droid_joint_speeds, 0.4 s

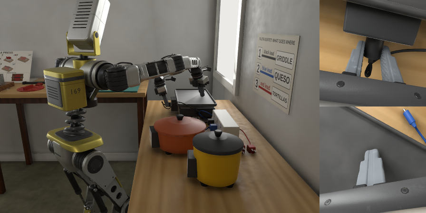R joints 97 16 -111 39 -82 64 -149, 687 -210 113, 37 -5 -93, -12 -99 0, 0. L joints 74 5 -75 67 67 -79 11, 542 -53 54, 20 -22 -95, -75 -67 0, 26. Torso joints 411. Base. Camera -614 -1066 504, 70 65 -29, 68 -73 -1

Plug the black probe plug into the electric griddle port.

[0.03, 0.02, -0.01, 0.06, -0.01, 0.01, 0.04, 1.00, 0.00, 0.07, 0.00, 0.13, 0.02, -0.08, 0.05, 1.00, 0.000, 0.000, -0.001, -0.002]
